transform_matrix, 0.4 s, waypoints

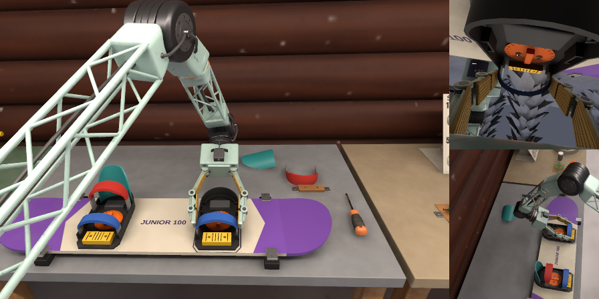R 573 -301 90, -91 1 -42, 0 -100 -1, 116. Camera -93 -367 717, 86 5 -51, 4 -100 -3
matrix: 0.417 -0.004 -0.909 0.573 0.010 -1.000 0.009 -0.301 -0.909 -0.013 -0.417 0.090; gripper: 0.116

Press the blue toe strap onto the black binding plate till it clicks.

matrix: 0.418 -0.010 -0.908 0.573 0.001 -1.000 0.012 -0.301 -0.908 -0.006 -0.418 0.085; gripper: 0.106
